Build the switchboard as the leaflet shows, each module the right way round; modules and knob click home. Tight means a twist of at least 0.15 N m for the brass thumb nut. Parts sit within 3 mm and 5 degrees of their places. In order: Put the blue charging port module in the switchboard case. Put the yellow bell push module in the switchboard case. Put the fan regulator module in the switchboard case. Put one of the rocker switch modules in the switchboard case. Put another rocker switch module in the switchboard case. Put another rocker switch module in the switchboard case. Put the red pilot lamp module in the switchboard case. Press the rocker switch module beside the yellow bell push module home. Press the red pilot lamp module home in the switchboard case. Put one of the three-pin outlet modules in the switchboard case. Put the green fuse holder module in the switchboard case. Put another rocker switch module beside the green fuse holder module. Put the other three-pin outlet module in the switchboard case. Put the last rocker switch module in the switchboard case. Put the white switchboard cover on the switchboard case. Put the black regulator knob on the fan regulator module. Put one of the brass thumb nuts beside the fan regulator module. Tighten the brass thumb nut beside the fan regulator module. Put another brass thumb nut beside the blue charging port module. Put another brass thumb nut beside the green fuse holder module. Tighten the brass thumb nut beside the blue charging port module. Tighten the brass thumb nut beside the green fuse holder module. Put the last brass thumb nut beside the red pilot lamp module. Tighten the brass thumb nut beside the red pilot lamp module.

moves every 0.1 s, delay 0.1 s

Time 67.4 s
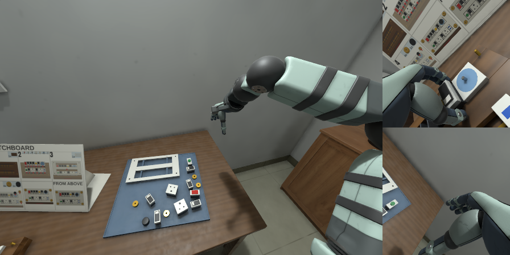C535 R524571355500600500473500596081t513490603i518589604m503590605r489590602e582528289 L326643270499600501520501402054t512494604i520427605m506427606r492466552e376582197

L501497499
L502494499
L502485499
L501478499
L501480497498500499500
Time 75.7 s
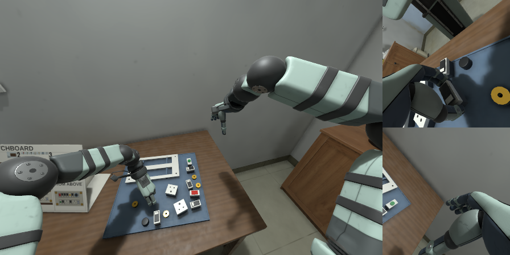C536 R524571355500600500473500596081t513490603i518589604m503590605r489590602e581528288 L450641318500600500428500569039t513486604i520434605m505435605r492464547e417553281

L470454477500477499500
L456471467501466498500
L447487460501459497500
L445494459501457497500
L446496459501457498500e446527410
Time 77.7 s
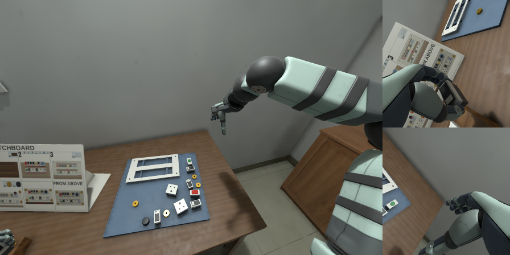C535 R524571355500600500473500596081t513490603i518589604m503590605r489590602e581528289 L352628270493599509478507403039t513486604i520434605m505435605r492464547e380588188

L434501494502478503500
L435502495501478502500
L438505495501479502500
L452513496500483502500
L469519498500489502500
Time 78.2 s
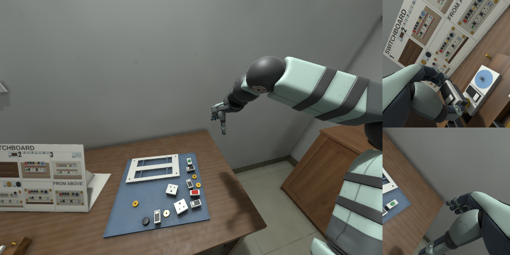C535 R524571355500600500473500596081t513490603i518589604m503590605r489590602e582528289 L320631266487599507514509401039t513486604i520434605m505435605r492465547e376583195

L486513499500495502500
L496504499
hold
hold
hold
hold
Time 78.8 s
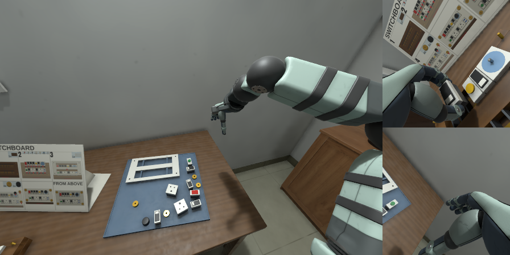C535 R524571355500600500473500596081t513490603i518589604m503590605r489590602e582528289 L315635266485599506519509402039t513486604i520434605m505435605r492464547e376583197

L502499501
L503498501t500486498i500507500m499507498r500499500
L503498501
hold
hold
L499503500502500496500
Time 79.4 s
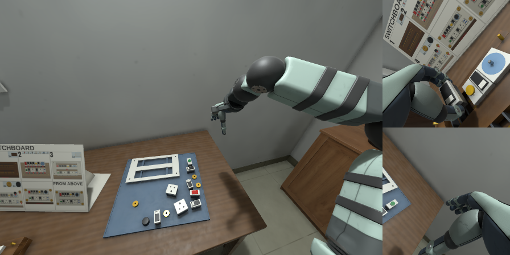C535 R524571355500600500473500596081t513490603i518589604m503590605r489590602e582528289 L316635267485599506519509402039t512486604i520435606m505435605r492464547e376583197

L496506500503500494500
L497509499502500495500
L499509499
L501508499
L501506500
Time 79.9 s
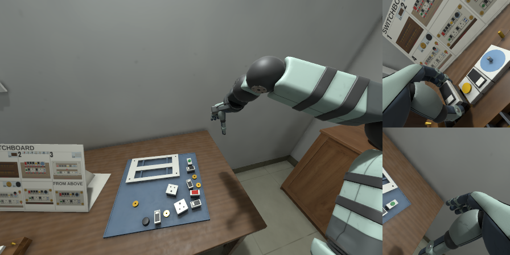C536 R524571355500600500473500596081t513490603i518589604m503590605r489590602e582528289 L315640267492599509519510402039t512486604i520435606m505435605r492464547e375582200

L501504500
L501502500
L502500499500500499500
L503499499501500498500
L501500499502500494500
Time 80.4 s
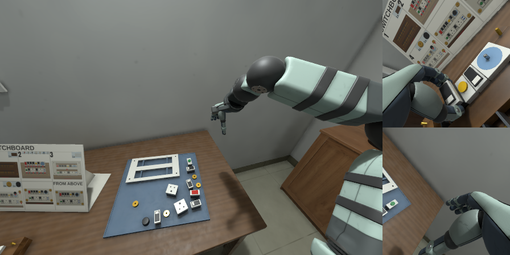C536 R524571355500600500473500596081t513490603i518589604m503590605r489590602e582528289 L315641267493599509519510402039t512486604i520435606m505435605r492464547e375583200

L498500498502500491500
L498501497501500492500
L499501496501500494500
L500500497500500497500
L500501499498500499500
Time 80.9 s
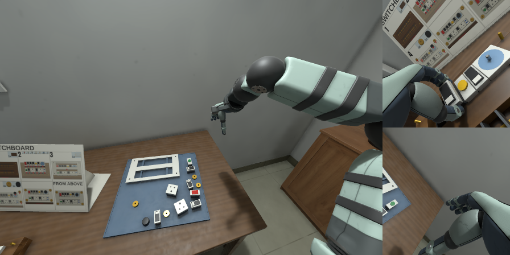C536 R524571355500600500473500596081t513490603i518589604m503590605r489590602e582528289 L314642266505599511520510403039t512486604i520435606m505435605r492464547e374580207

L501502501495499499500
L501503503492499499500
L500503503492500499500
L501503502494501499500
L501503500t502485498i499506499
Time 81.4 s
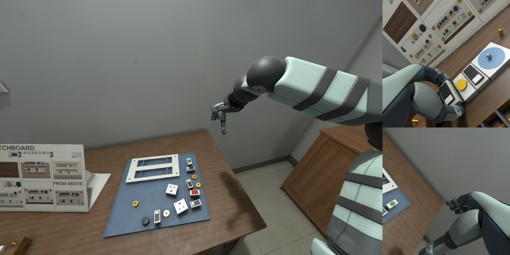C535 R524571355500600500473500596081t513490603i518589604m503590605r489590602e581528289 L314644267507600501521499402038t512486604i520435606m505436604r492464547e372578216

L501502499499500500500
hold
hold
L501500499
L502498499t501489498i500504499m500504499
Lt500496500i500502500m500502500
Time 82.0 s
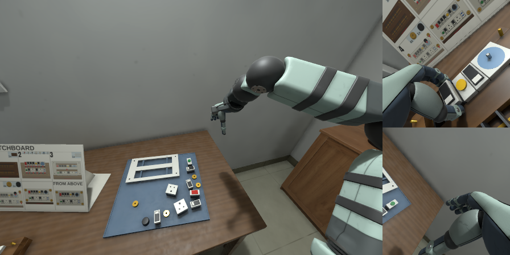C535 R524571355500600500473500596081t513490603i518589604m503590605r489590602e581528289 L314644267508600500521498402038t512486605i520435605m504435604r492464547e372578216

Lt500501500i500500501m500499500
Li500499500
Lt500501500m500499500
Li500499500m500499500
Lt500503500i500497500m500497500
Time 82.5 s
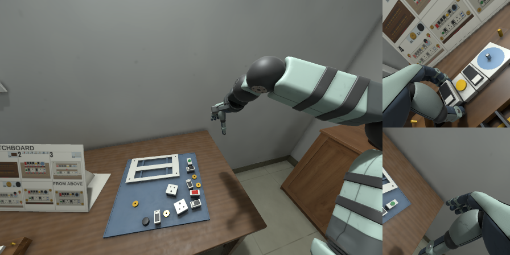C536 R524571355500600500473500596081t513490603i518589604m503590605r489590602e582528289 L314644267508600500521498402042t512488605i520433606m505434605r492464547e373578216

Lt500507500i500494500m500493500r500501502
Lt500506500r500501504
Lm501496501r500501504
Lr500501505
L502497499r500501504
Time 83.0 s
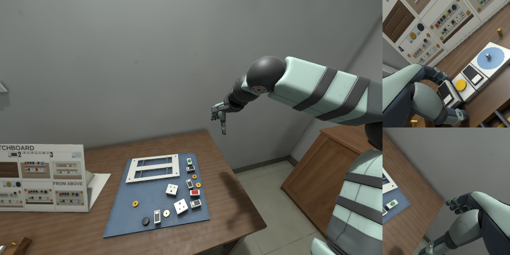C536 R524571355500600500473500596081t513490603i518589604m503590605r489590602e582528289 L314644267508600500521498402054t512494605i520428606m505427605r492465551e373578216

L501493499r500501504
L501484499
L502478499
L504480497500500503500
L505488493498500507500
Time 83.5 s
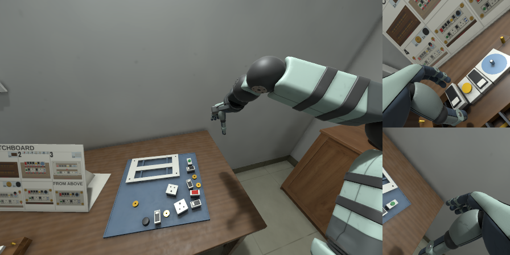C536 R524571355500600500473500596081t513490603i518589604m503590605r489590602e582528289 L314637267506600500521498402054t512494605i520428606m505427606r492466555e373576214

L506493483494500505500
L506497476491501501500
L505506483494501499500
L503516494
L501519498
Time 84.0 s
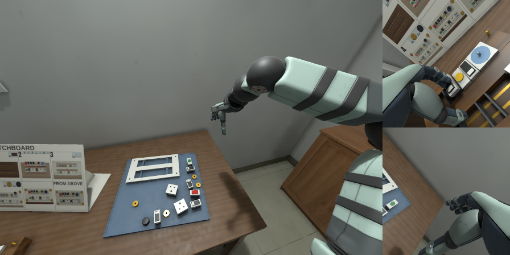C535 R524571355500600500473500596081t513490603i518589604m503590605r489590602e581528289 L316638259502600491520491403054t512494605i520428605m505428605r492466555e373578209

L501518498
L501517496498499499500
L500517495i500498500m500498501
L500513497i500498500m500498501
hold
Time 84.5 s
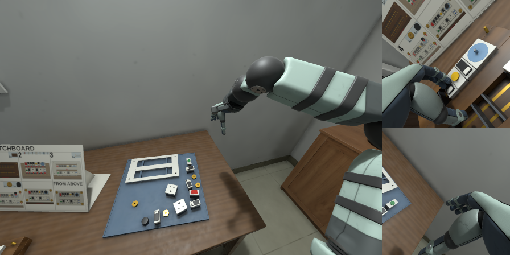C535 R523571356500600500473499596081t513490603i518589604m503590605r489590602e580528290 L315641261501600493521493402052t512494605i520430605m505430604r492466555e372579209

Li500496501m500496502
Li500495501m501495502
L500510495i500494501m501494502
L503497496496501499500
L509484499497505499500i501494500m501494501
L528478508499517499500i501498500
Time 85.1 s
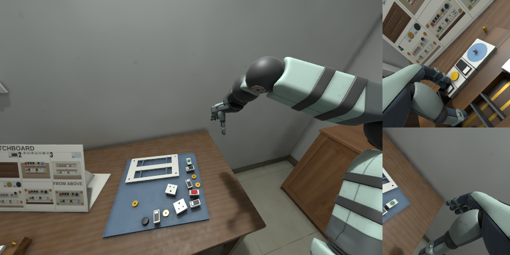C535 R524571355500600500473500596081t513490603i518589604m503590605r489590602e581528290 L316639259502600491520491402057t512495605i520425606m505425606r492466555e373578208

L549480513500529500500i500502500m500501500
L562487515501536500500m500503500
L564494516501538500500
L564499517501538499500m500502499
L564500518501538499500
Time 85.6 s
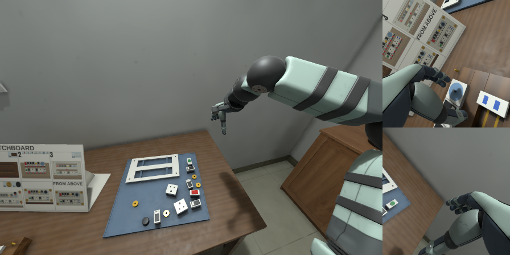C535 R524571355500600501473499596081t513490603i518589604m503590605r489590602e581528290 L342633267496600492465492407056t512495605i520426606m506426606r492466555e374580204

L564500517501538498500
L564499517501538498500
L564499517501538498500
L564499518501538498500
L565500517501538498500
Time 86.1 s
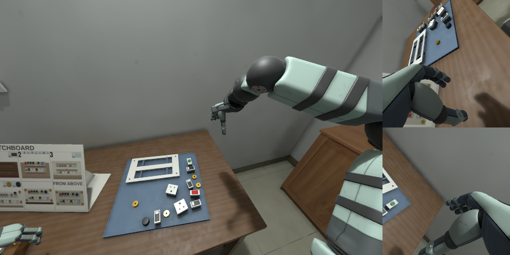C535 R524571355500600500473500596081t513490603i518589604m503590605r489590602e581528289 L375633277494600497413493450055t512495605i520426606m505427605r492466555e373574212

L563499517501537498500e503474539
L564499517500538498500e508465548
L563498517500538498500e513467554
L563499517500538498500
L562500517500537498500
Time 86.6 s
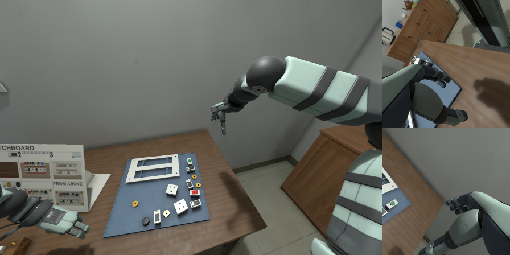C536 R524571355500600500473500596081t513490603i518589604m503590605r489590602e581528289 L407633286496600500401496517055t512495605i520426606m505427605r492466555e377560237

L562499517500537499500
L563499517500538499500
L563499517500538499500
L564499518500537498500e573471557
L562500517499536499500e589465546
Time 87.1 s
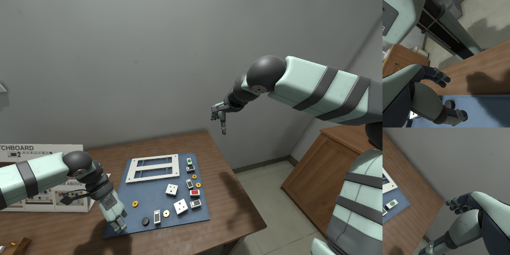C536 R524571355500600500473500596081t513490603i518589604m503590605r489590602e581527289 L440633295499600500434499576055t512495605i520426606m505427605r492466555e403547269

L557502515500535500500e594472534
L543510510500527500500e573491523
L527517506500518499500e549504516
L511514502500508499500
hold
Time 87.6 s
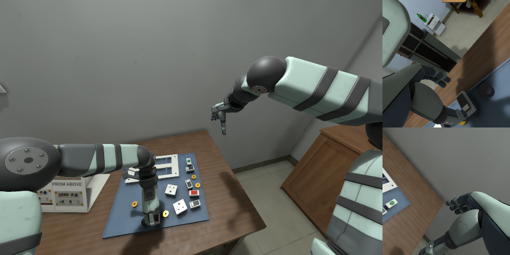C536 R523571355500600500473499596081t513490603i518589604m503590605r489590602e580528289 L462638302499600499477501597055t512495605i520426606m505427605r492466555e434542281

hold
L500499499
L501501499
L502512499
L502523499501500500500e508511507
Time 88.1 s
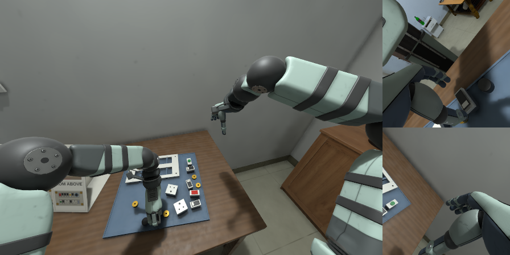C536 R524571355500600500473500596081t513490603i518589604m503590605r489590602e581528289 L462639302500600499477500597055t512495605i520426606m505427605r492466555e435543282

L501528498e510513508
L500525498e509513508
L500516499e505510506
Le502504502
hold
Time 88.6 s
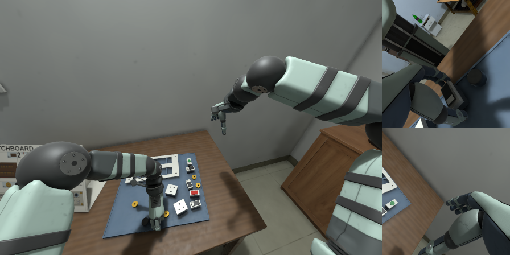C536 R524571355500600500473500596081t513490603i518589604m503590605r489590602e581528289 L463651302500600500477500597055t512495605i520426606m505427605r492466555e439548285

Lt501499500i500499500m500502500
Lt501496500i500503500m500505500
Lt501492500i500506500m500509500
Lt500490500i500509500m500511500
Lt500490500i500510500m500505500
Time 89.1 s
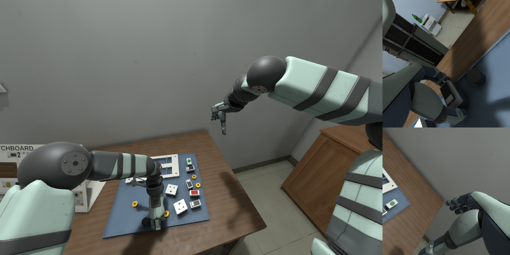C536 R524571355500600500473500596081t513490603i518589604m503590605r489590602e581528289 L463650302500600500477500597046t513490605i520430606m505433605r492466555e439548285

Lt499500500i500499500m499500500
Lt500495499i500499499m500502499r500500499
Lt501489498i500501499m500506498r500500497
Lt501486498i500505499m500507498
Lt501488498m500507498
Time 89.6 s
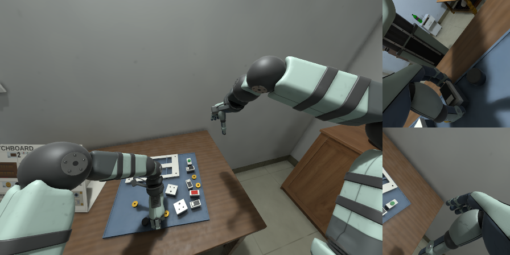C536 R524571355500600500473500596081t513490603i518589604m503590605r489590602e581528289 L463650302500600500477500597040t513486604i520433605m505434605r492466554e439548285

Lt500487498i499508499m500510498r500500498
Lr500500498
Lt500487498r500500498
Lr500500498
hold
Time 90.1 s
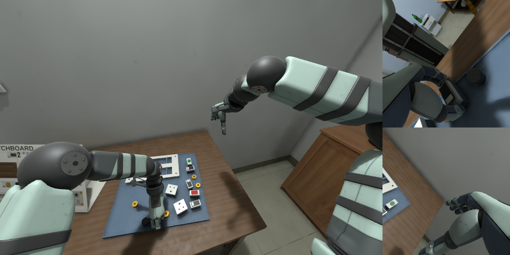C536 R524571355500600500473500596081t513490603i518589604m503590605r489590602e581528289 L463650302500600500477500597038t513486604i519435605m506436605r492466550e439548285

Lt501486498i500505500r500500498
hold
L498500498
Lr500499499
L498500498
hold
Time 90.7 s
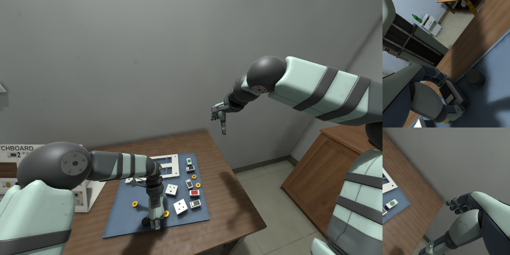C536 R524571355500600500473500596081t513490603i518589604m503590605r489590602e581528289 L463650302500600500477500597038t513486604i520434605m506436605r492465548e439548285

hold
Lr500499499
L500492499
L500477498e502482491
L495461496500497499500e499470483
L486450491500493499500e489462474
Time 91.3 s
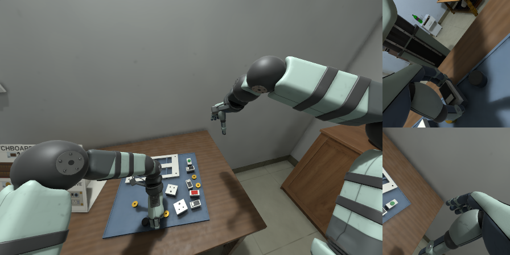C536 R524571355500600500473500596081t513490603i518589604m503590605r489590602e581528288 L463644301500600500477500597038t513486604i520434605m506436605r492464547e439541281

L473454484500487499500e472465470
L458468476500480498500
L448484470499475498500
L444494469499473498500
L444497469500473498500
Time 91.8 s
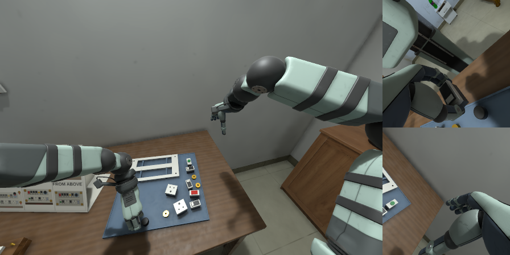C536 R524571355500600500473500596081t513490603i518589604m503590605r489590602e581528289 L444628291502600500447501585038t513486604i520435605m506436605r492464547e417528263

L444498468500472498500
L445498469500471498500
L443498470500469499500
L441499473501467499500e464508445
L441500476501464499500e470511446
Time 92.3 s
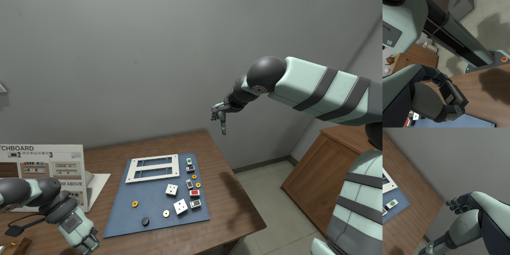C536 R524571355500600500473500596081t513490603i518589604m503590605r489590602e581528289 L415627275505600503411503545038t513486604i520435605m506436605r492464547e396528236

L441501477501462499500e480509453
L440500479501461499500e489506462
L441500480501460499500e494505473
L441500480501459499500e496505484
L441499479501460500500e495507490
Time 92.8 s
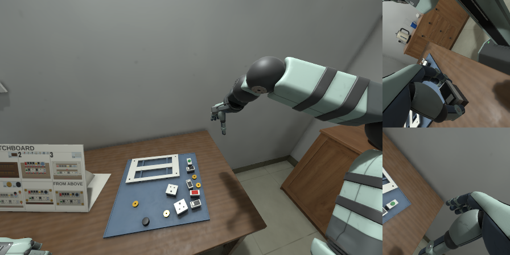C535 R524571355500600500473500596081t513490603i518589604m503590605r489590602e581528289 L383627265503600509403505476038t513486604i520435605m506436605r492464547e390531218

L440499479501460500500e492511491
L441499480502459500500e489514490
L443500482502459501500e490514491
L447501484502460501500e491513493
L452501487502462501500e493510498
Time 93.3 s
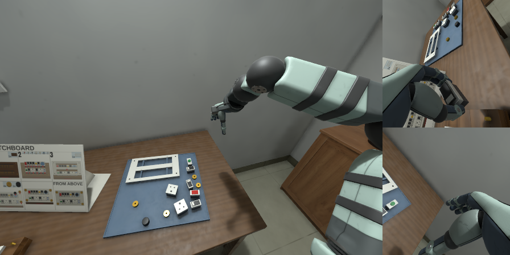C535 R524571355500600500473500596081t513490603i518589604m503590605r489590602e582528289 L352627255494599511444506417038t513486604i520435605m506436605r492464547e386538213

L461500491501468501500e495507504
L473501494501477501500e497504507
L478502496501481501500e497504510
L474503495501477501500e496505514
L472509494500475501500e495508518
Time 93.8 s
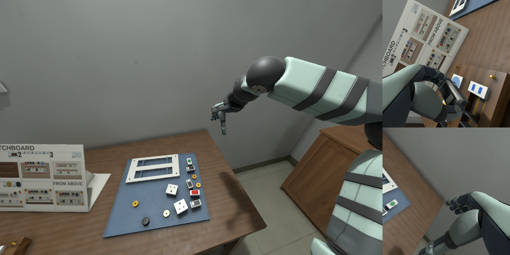C535 R524571355500600500473500596081t513490603i518589604m503590605r489590602e581528289 L334628251488599509490508401038t513486604i520435605m506436605r492464547e383541216

L477517495500480501500e493513518
L487518497500488501500e493514514
L495510498500494501500e496508508
hold
L502498500
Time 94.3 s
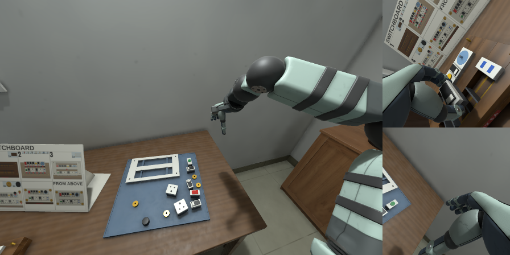C536 R524571355500600500473500596081t513490603i518589604m503590605r489590602e582528289 L325635249485599506516508402038t513486604i520435605m506436605r492464547e381545222

hold
L500501500501501500500
L499504501502502498500
L499507501502502497500
L499509500
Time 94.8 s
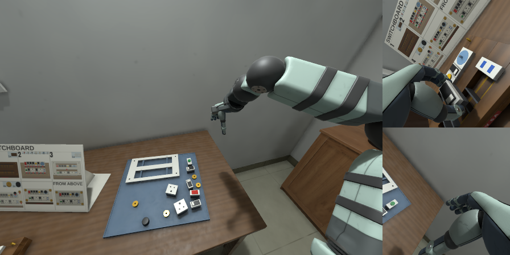C536 R524571355500600500473500596081t513490603i518589604m503590605r489590602e581528289 L325636250487599508514509402038t513486604i520435605m506436605r492464547e379548220

L500509500
L501508500
L501506500
L501504500
L501501500501500499500
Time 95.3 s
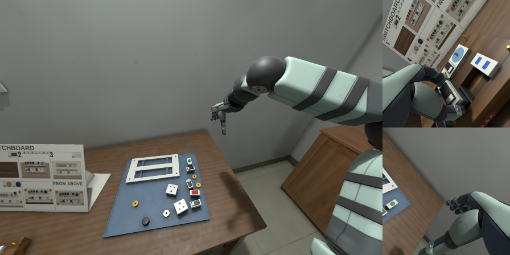C536 R524571355500600500473500596081t513490603i518589604m503590605r489590602e582528289 L324641250488599508514510401038t513486604i520435605m506436605r492464547e378552219

L502499499501500498500
L502499499501500496500
L500500498501500493500
L499501497502500491500
L498502496502500493500
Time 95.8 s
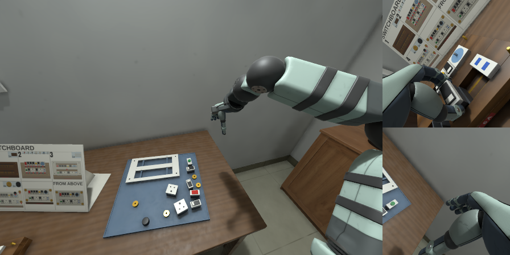C536 R524571355500600500473500596081t513490603i518589604m503590605r489590602e581528289 L324641250496599510515510402038t513486604i520435605m506436605r492464547e376556216

L499501497501500495500
L501500499499500498500
L501502501497500499500
L501503502493500499500
L500504503492500498500
